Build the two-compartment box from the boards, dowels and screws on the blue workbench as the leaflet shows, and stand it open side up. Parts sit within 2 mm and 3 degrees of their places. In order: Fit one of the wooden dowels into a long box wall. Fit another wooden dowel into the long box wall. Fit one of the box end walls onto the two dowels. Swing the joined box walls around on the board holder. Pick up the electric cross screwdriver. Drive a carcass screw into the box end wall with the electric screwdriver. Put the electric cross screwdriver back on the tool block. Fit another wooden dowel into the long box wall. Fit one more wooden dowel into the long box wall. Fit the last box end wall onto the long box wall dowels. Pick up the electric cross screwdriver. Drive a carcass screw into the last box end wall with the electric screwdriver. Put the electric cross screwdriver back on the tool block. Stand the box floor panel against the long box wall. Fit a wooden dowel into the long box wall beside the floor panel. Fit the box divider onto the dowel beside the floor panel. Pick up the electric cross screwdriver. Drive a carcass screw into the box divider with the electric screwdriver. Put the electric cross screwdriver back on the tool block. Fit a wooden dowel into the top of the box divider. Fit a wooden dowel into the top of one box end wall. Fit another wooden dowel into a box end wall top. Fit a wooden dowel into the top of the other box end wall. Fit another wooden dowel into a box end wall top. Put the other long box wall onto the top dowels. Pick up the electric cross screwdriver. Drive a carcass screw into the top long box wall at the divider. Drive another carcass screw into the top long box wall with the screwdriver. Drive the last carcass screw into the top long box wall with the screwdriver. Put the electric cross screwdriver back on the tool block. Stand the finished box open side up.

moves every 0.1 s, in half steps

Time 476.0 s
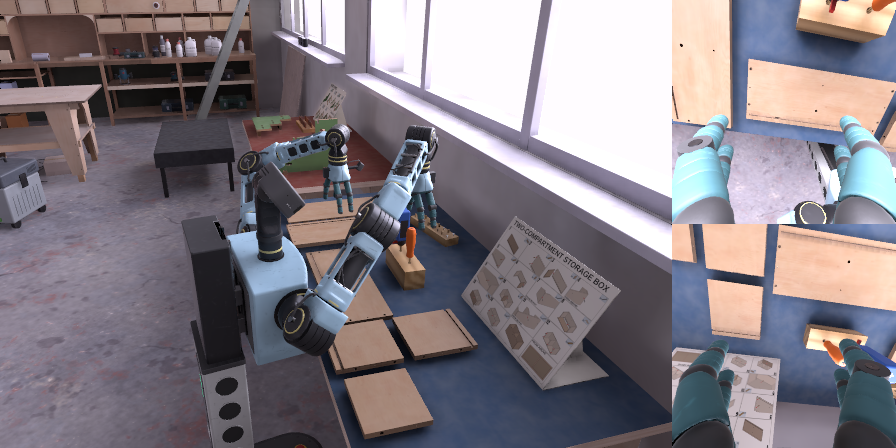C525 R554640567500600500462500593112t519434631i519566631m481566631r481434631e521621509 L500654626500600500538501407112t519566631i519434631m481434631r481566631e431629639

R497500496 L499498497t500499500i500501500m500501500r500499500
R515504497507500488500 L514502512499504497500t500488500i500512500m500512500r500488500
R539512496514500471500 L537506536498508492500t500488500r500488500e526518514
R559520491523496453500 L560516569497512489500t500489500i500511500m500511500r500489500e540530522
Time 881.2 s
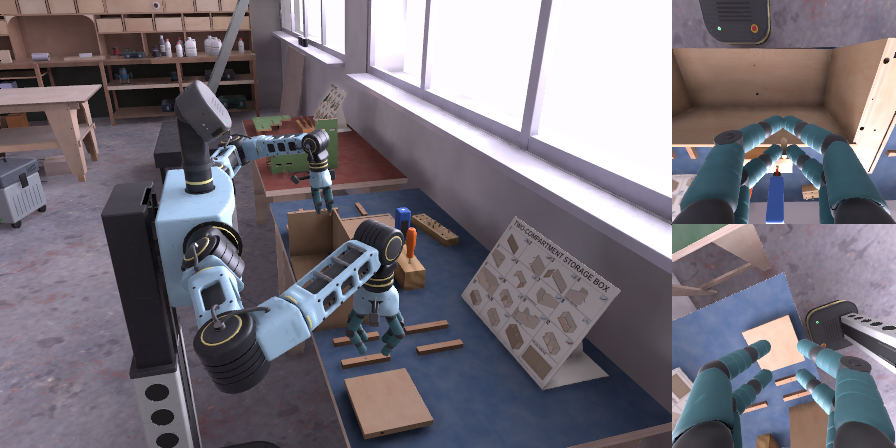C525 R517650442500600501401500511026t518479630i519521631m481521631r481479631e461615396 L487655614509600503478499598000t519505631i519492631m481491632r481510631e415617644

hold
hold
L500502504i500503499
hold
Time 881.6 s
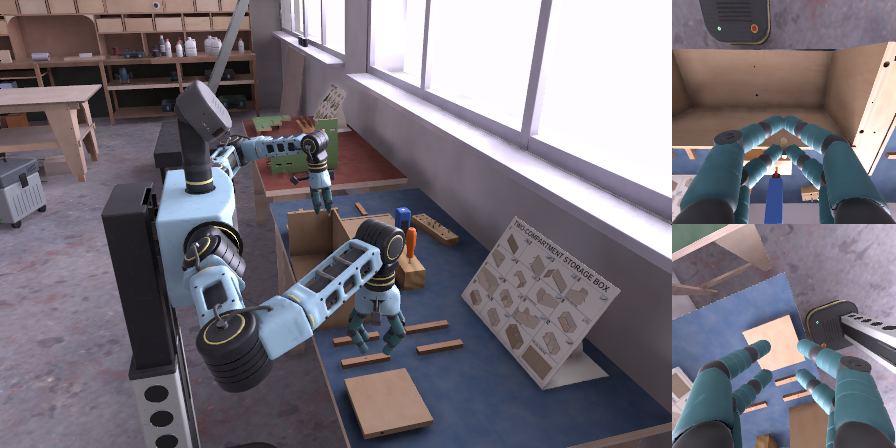C525 R518650443500600500401500510026t518479630i519521631m481521631r481479631e462615394 L488655615509600502478500597000t519505631i519492630m481491632r481510631e413617643

hold
hold
hold
hold
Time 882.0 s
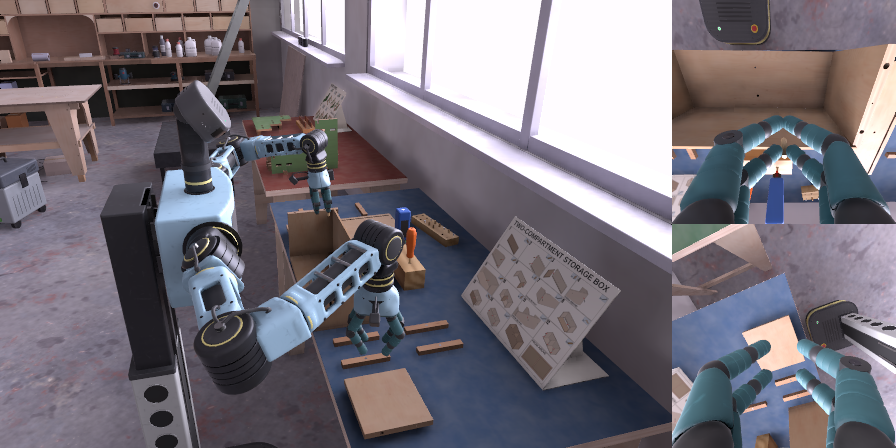C525 R518650442500600501401500510026t518479630i519521631m481521631r481479631e461615394 L487655614509600503478499597000t519505631i519492631m481491632r481510631e413617643

hold
hold
hold
hold
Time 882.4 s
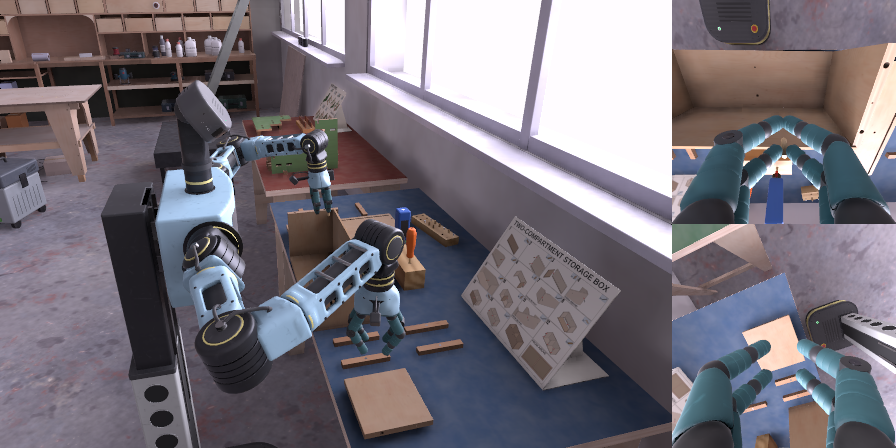C525 R518650442500600501401500510026t518479630i519521631m481521631r481479631e461615394 L487655615509600503478499597000t519505631i519492631m481491632r481510631e413617643

L506506472
L515516442
L525532413
L527544401
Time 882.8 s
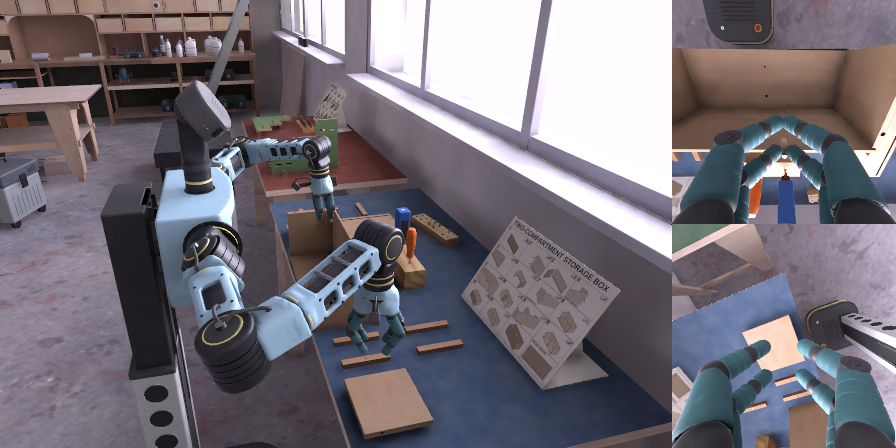C525 R518650443500600501401500510026t518479630i519521631m481521631r481479631e461615394 L490658606509600503478499597000t519505631i519492631m481491632r481510631e419617642

L521562416
L514578441497500501500
L505588471
L500594488
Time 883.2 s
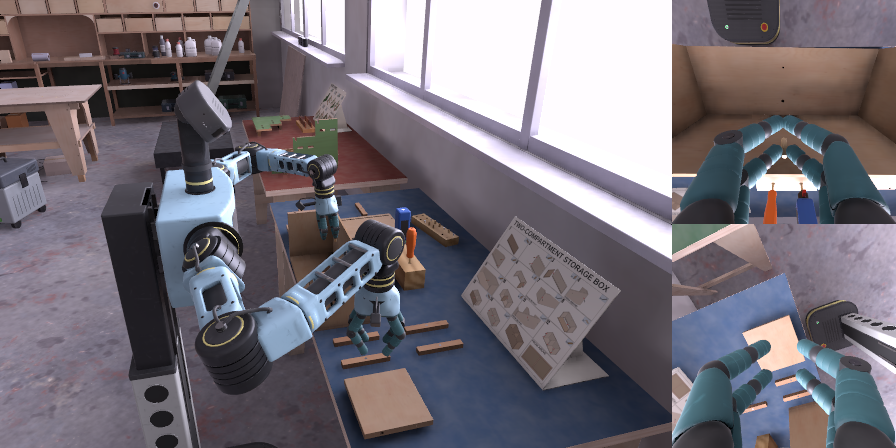C525 R518650442500600501401500510026t518479630i519521631m481521631r481479631e461615394 L493671596508600502478499597000t519505631i519492631m481491632r481510631e427622641

L496596498
L496598500
L497598501
L497598501
